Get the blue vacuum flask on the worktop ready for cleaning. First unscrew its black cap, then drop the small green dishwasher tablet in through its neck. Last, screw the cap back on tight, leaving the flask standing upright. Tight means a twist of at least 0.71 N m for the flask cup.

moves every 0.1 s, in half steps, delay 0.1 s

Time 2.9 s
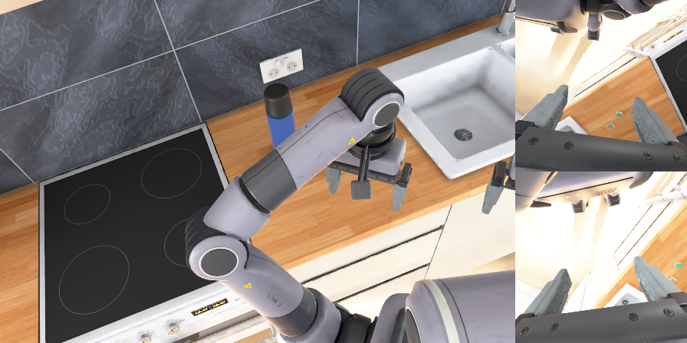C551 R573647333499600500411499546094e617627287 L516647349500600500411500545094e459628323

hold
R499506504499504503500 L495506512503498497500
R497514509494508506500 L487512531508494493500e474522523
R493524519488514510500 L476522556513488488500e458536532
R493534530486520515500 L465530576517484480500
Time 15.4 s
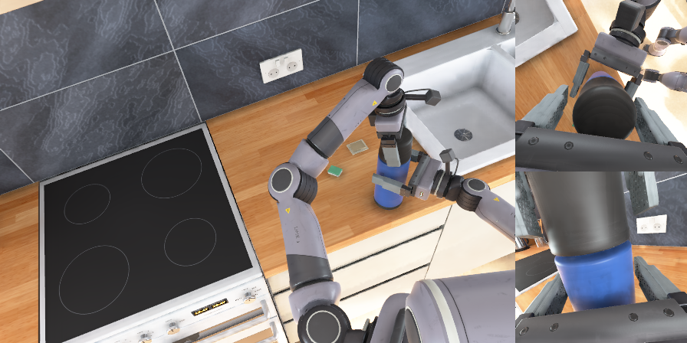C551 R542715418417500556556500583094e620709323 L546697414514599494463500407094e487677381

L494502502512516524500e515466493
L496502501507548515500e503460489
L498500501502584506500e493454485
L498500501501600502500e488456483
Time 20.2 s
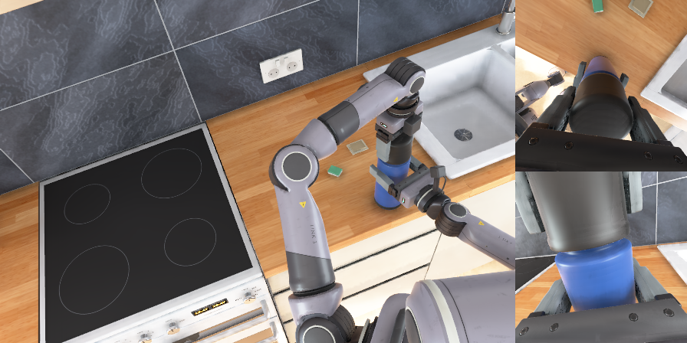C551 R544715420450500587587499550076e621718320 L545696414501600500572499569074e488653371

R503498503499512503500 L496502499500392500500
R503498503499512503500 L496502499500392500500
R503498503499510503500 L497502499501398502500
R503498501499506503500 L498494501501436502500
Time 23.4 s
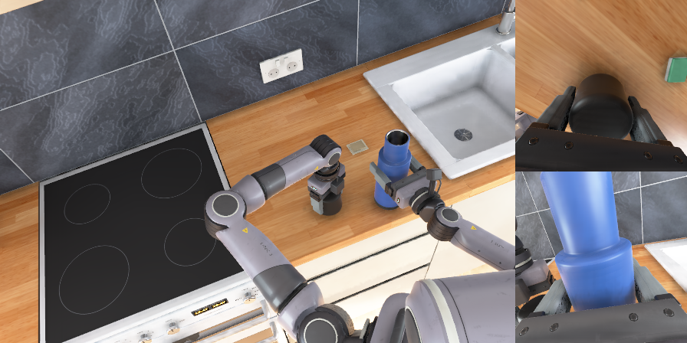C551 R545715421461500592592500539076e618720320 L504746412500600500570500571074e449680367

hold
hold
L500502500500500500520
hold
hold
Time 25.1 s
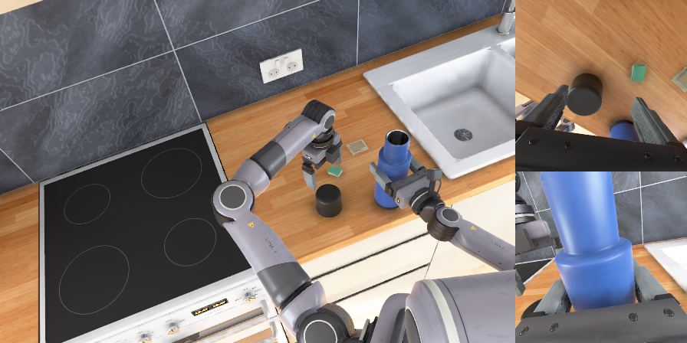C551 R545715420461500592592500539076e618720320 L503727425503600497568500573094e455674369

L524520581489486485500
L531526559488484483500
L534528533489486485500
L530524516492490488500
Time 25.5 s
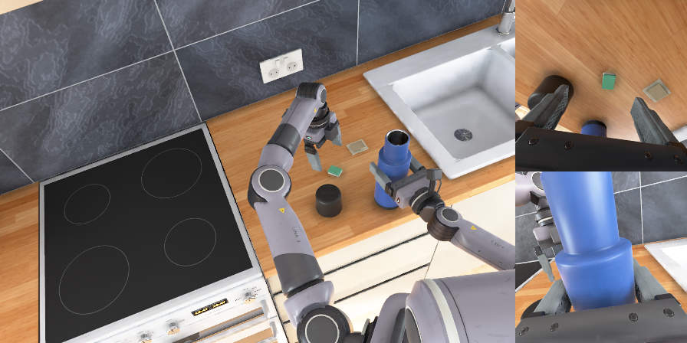C551 R545715421461500592592500539076e618720320 L509731441517598487559500581094e476678380

L522516510495492491500
L513510506496494495500
hold
hold
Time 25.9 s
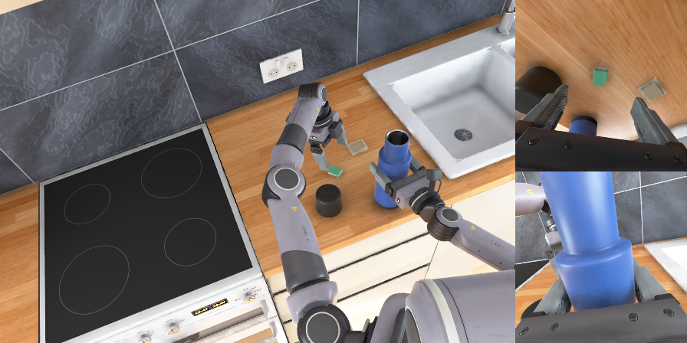C551 R545715421461500592592500539076e618720320 L512734442522596485556500583094e480681381

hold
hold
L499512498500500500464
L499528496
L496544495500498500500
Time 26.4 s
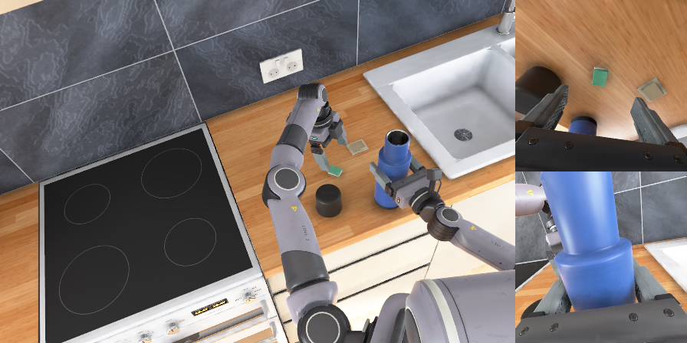C551 R545715420461500592592500539076e618720320 L512735442522596485556500583094e480681381

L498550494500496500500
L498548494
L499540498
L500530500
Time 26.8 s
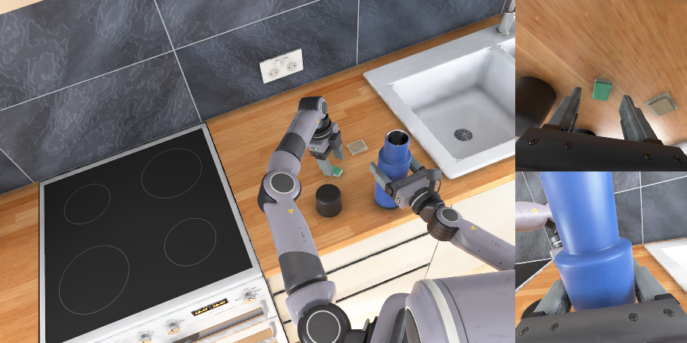C551 R545715420461500592592500539076e618720320 L512745441522596485554500584058e477685381

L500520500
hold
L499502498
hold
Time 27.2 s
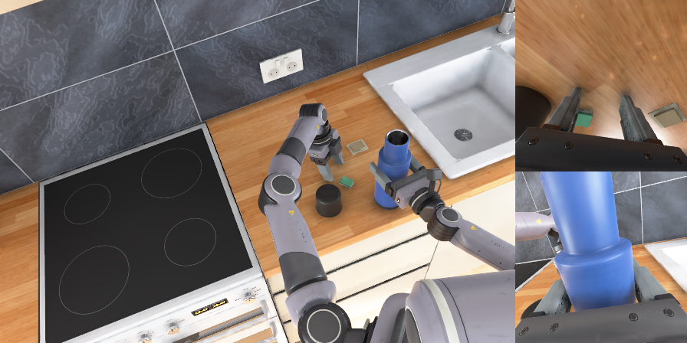C551 R545715421461500592592500539076e618720320 L511750441522596485554500584058e477688381

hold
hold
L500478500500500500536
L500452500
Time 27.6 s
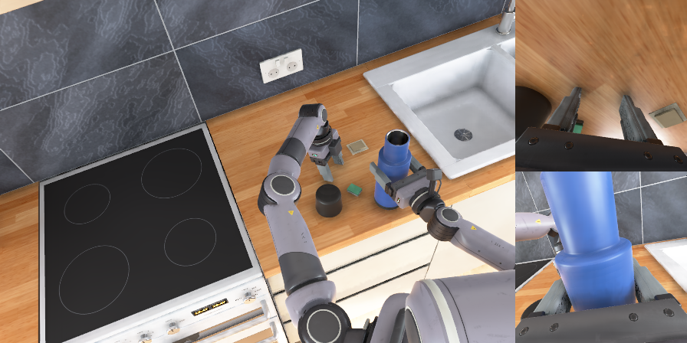C551 R545715420461500592592500539076e618720320 L511750441522596485554500584058e477688381

L500426500
L503416495
L515436474500504500500
L528466449500510500500
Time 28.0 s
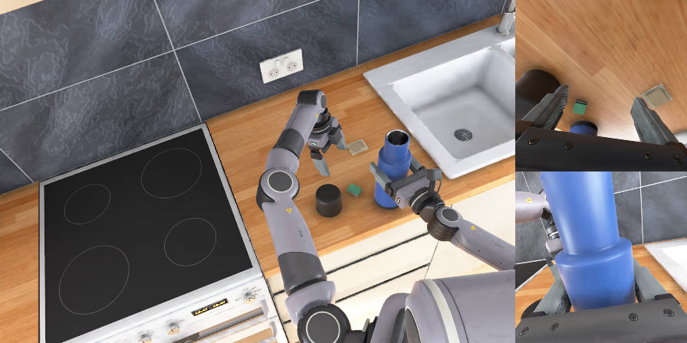C551 R545715421461500592592500539076e618720320 L512735441523596486554500584094e477682380

L530494444501510502500
L529510447500508500500e471486488
L523514459500508500500e481492492
L516508472
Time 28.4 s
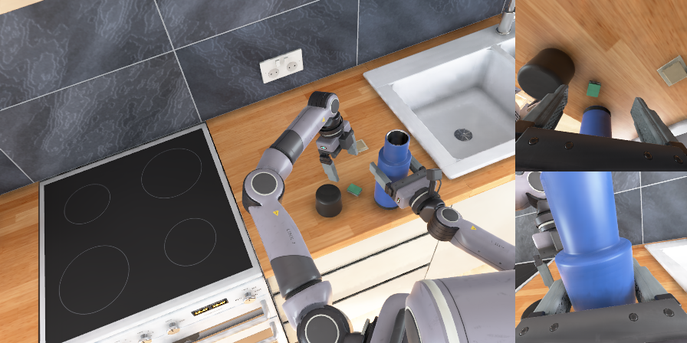C551 R545715420461500592592500539076e618720320 L518732430521597485560500580094e469677377

L508504485
hold
hold
L503514497499502498464
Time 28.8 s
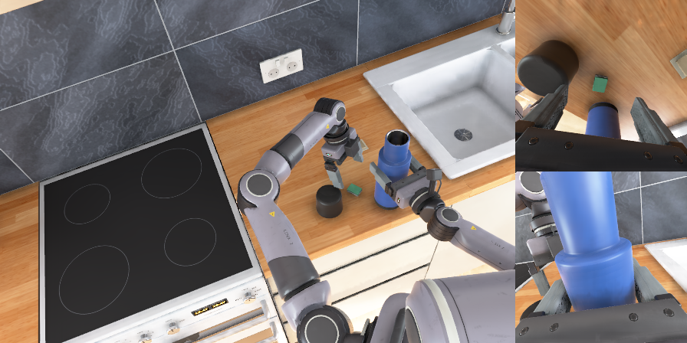C551 R545715420461500592592500539076e618720320 L520733426520597484561500579094e467677376

L508530491
L512552486
L513574488
L512590492
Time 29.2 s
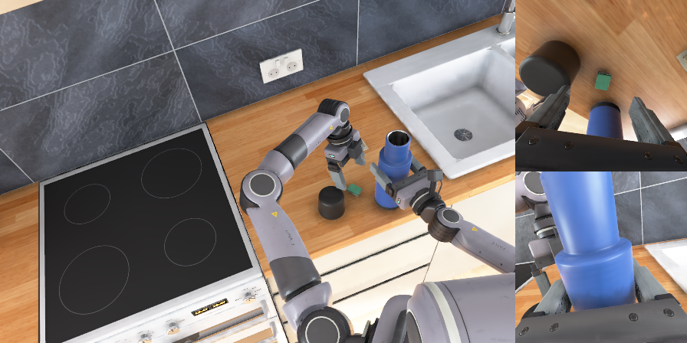C551 R545714420461500592592500539076e618720320 L522734423518597482562503578072e468677377

L500506506498500501500
L489506506498500501500
hold
L504500499505500494500
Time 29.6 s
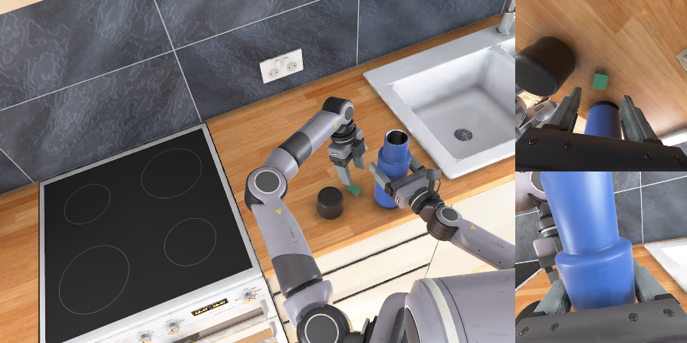C551 R545715421461501592592500539076e618720320 L523735425517597481562504578058e471678378

L503494501
hold
L499508498501500497500
L501520496
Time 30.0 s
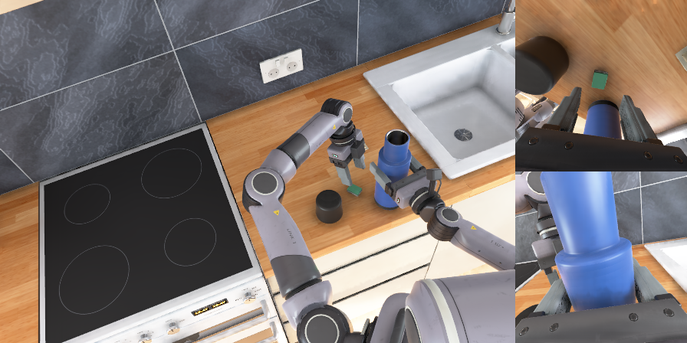C551 R545715420461500592592500539076e618720320 L523735425519597482562502578058e470678378

L498532494503502497500
L498544492
L498546494
L501540496502500499500
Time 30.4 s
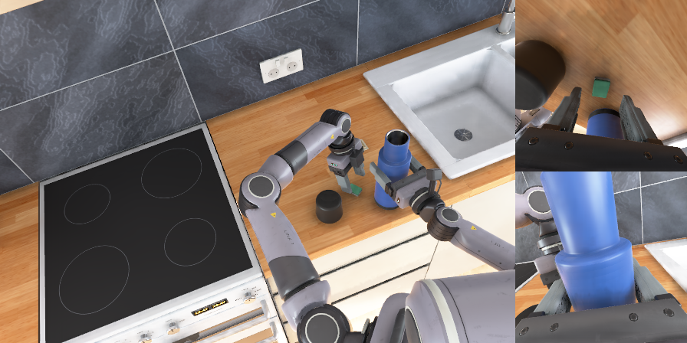C551 R545715420461500592592500539076e618720320 L523743423520597484563500578058e467680377

L499532498
L499522498
L500514500
hold
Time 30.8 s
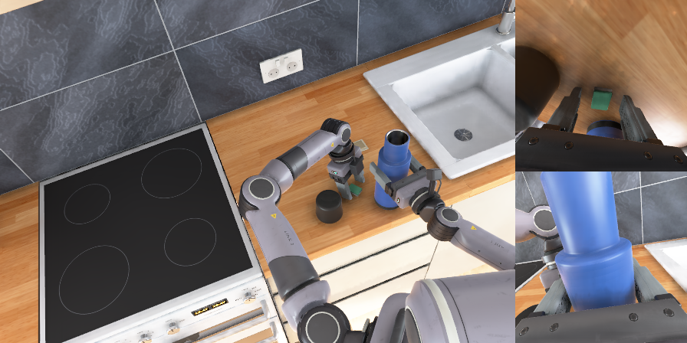C551 R545715420461500592592500539076e618720320 L523749423520597485563499578058e467683377

hold
L500498500500500500462
hold
hold
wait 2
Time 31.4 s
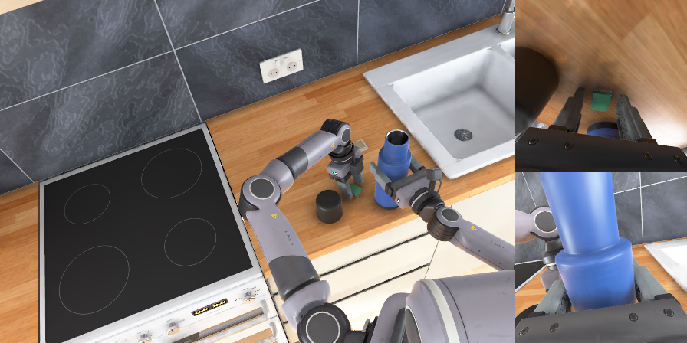C551 R545715420461500592592500539076e618720320 L523749423520597484563499578033e467683377

hold
hold
L498486501500500500494
L497464503
L494436508505500503500e499470496
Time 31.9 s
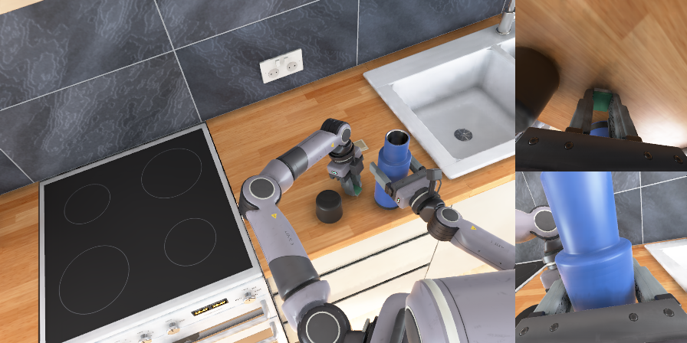C551 R545715421461500592592500539076e618720320 L523747423520597484563499578025e466682377

L496412514509502510500e509454495
L498400520516504518500
L502398525521506525500
L502396527523506526500
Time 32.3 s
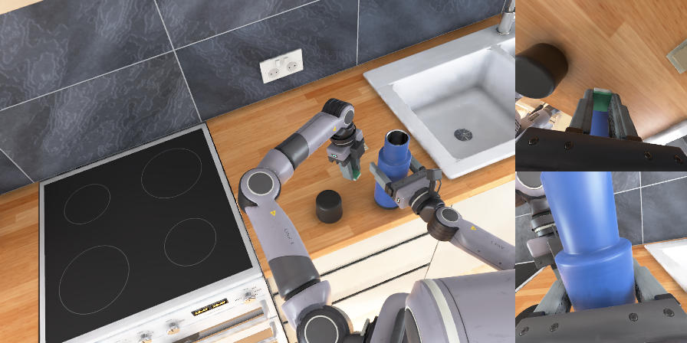C551 R545715420461500592592500539076e618720320 L522730426513599491564498577025e468674376

L504394526526506528500
L502394527526506528500
L505394528526506528500
L504396526526506528500
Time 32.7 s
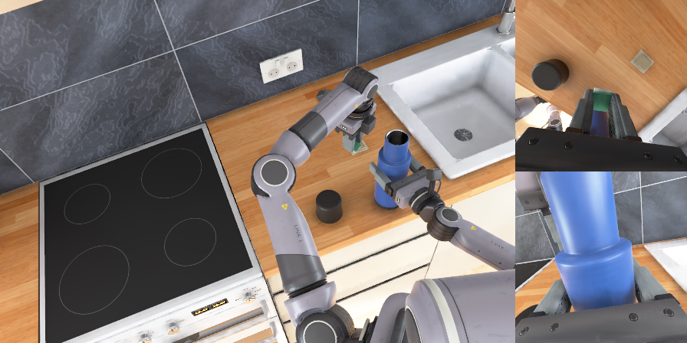C551 R545715420461500592592500539076e618720320 L523707432493599509568498573025e478662375

L505398523527506527500
L511412513527506527500
L518430498527506527500e537458478
L526450483527506527500e524460476
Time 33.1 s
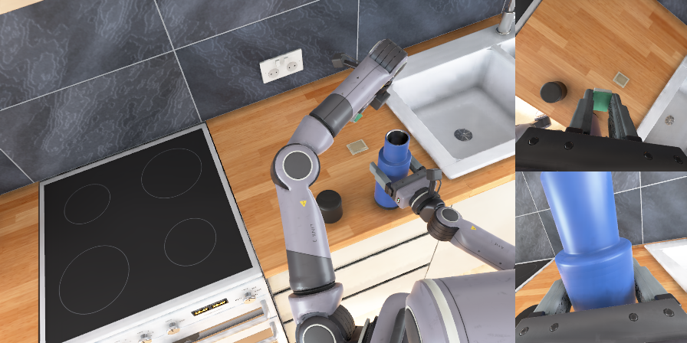C551 R545715420461500592592500539076e618720320 L524685436474592529572499569025e489652372

L532468469527506525500
L539484456526506523500
L542492449526506523500
L544496446526506523500
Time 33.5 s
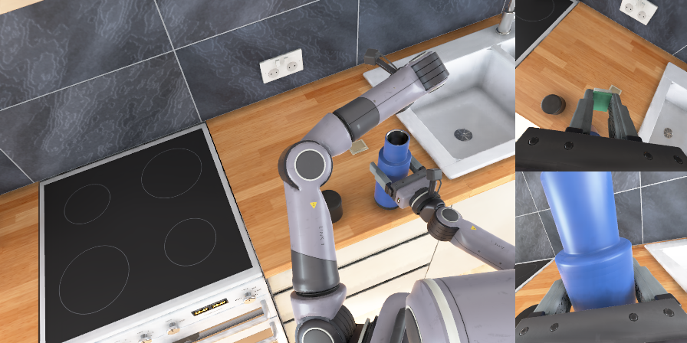C551 R545715421461500592592500539076e618720320 L531677430458577549575499566025e493645367

L544500446526504521500
L539500452523504520500
L531498459520504517500
L523498467514504512500
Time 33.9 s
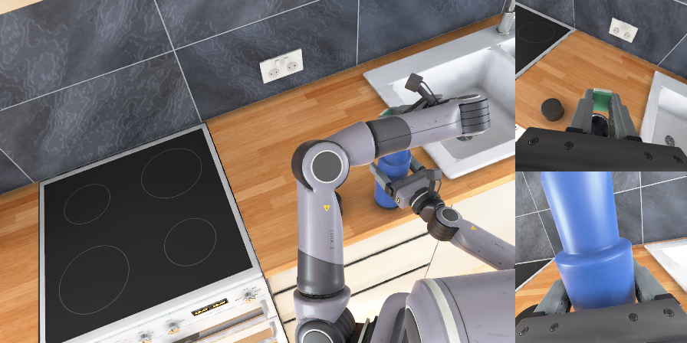C551 R545715421461500592592500539076e618720320 L541676419449557564578499563025e500641363

L516500478509502510500
L511500488
L505500496501500502500
hold
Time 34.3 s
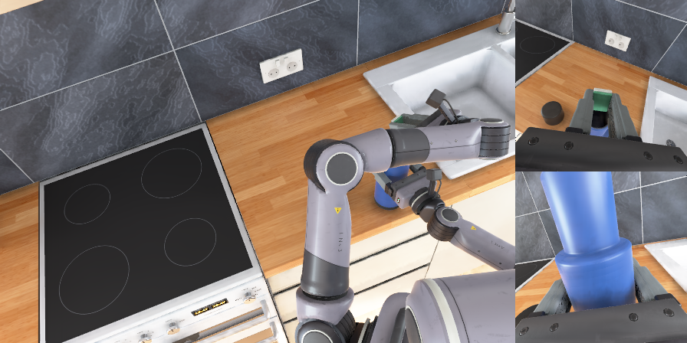C551 R545715420461500592592500539076e618720320 L545676414446548570579500561025e505639361

hold
L500510500
L501522502
L501528502
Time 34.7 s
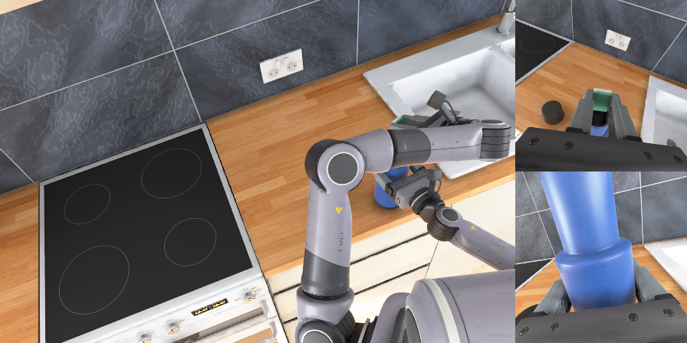C551 R545715420461500592592500539076e618720320 L545677414446548569579500561025e505640361

L500528500
L500522500
L500514500
L500508500
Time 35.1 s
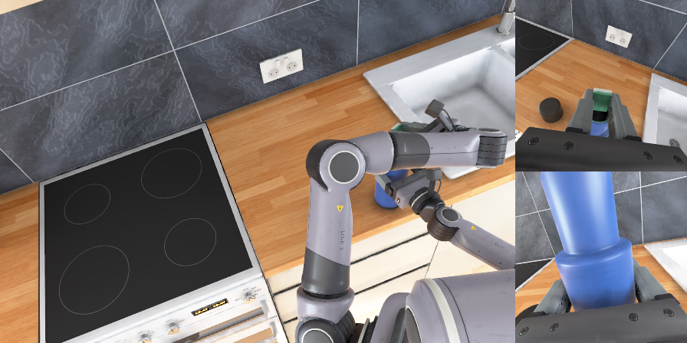C551 R545715420461500592592500539076e618720320 L545683414446548569579500561025e506642363

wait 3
L499498498500500500540
L499498498500500500540
L500500500500500500540
L500500500500500500540
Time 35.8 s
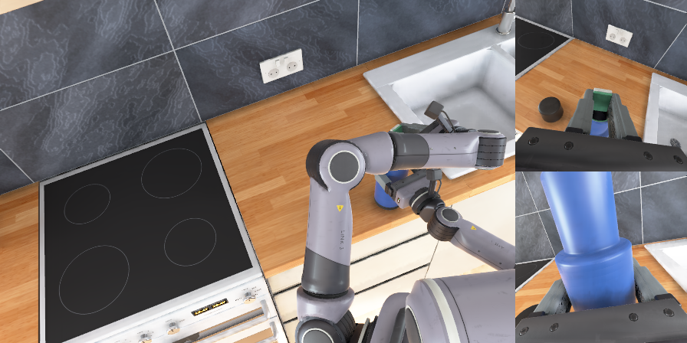C551 R545715420461500592592500539076e618720320 L545683414446548569579500561025e506642363

L500500500500500500540
L500500500500500500529
hold
hold
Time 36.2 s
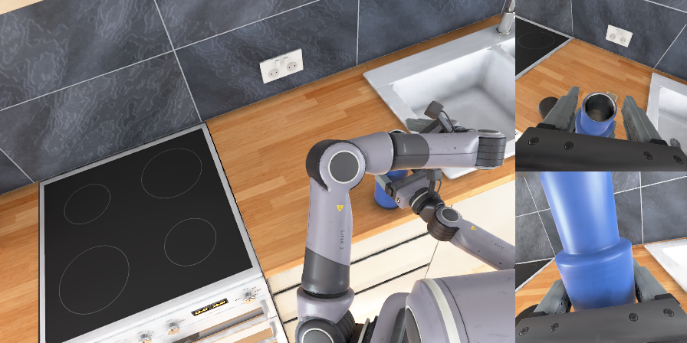C551 R545715420461500592592500539076e618720320 L545683414446548569579500561065e506642363

hold
hold
L499488498
L495468497499500498500
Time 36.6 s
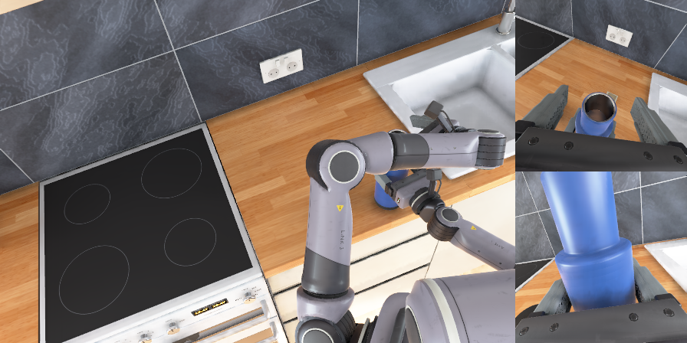C551 R545715420461500592592500539076e618720320 L545684414446548569579500561094e506642363

L474462498493498492500
L442472497483494486500e433486494
L422488498477494480500e411494497
L415502496474494477500
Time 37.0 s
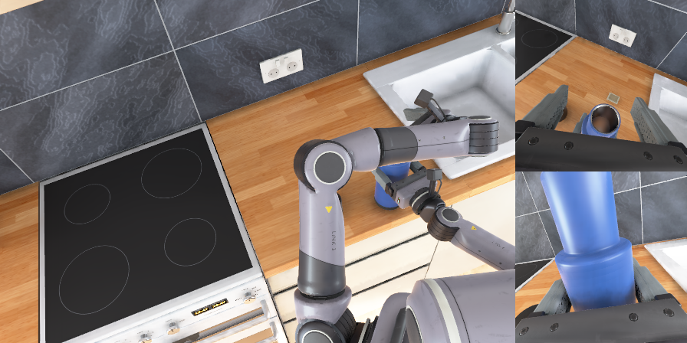C551 R545715420461500592592500539076e618720320 L539677414448555565578500563094e498639362

L420514494472492477500
L429524493474492477500
L439538494474492477500
L449554491473492475500
